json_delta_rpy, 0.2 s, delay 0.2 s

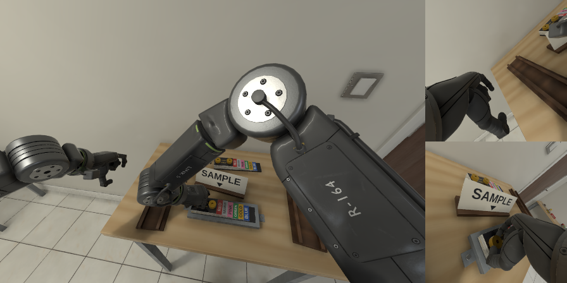R 378 45 40, 0 0 -100, 37 -93 0, 11, tips 13 23 90, 14 55 91, 6 37 53, -9 35 48, -18 35 43. L 430 297 133, 1 0 -100, -99 17 -1, 33, tips 13 -8 91, 13 -70 93, 6 -37 62, -9 -34 56, -18 -32 49. Base. Camera 139 0 507, 77 -2 -64, -2 -100 0

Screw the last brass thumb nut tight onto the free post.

{"right": {"position": {"x": -0.3, "y": 0.0, "z": -0.5}, "rotation": {"roll": 0.0, "pitch": 0.1, "yaw": 2.3}, "grip": 0.13, "thumb": {"thumb_x": -0.7, "thumb_y": -2.0, "thumb_z": 1.0}, "index": {"index_x": -1.1, "index_y": 3.2, "index_z": 1.3}}}
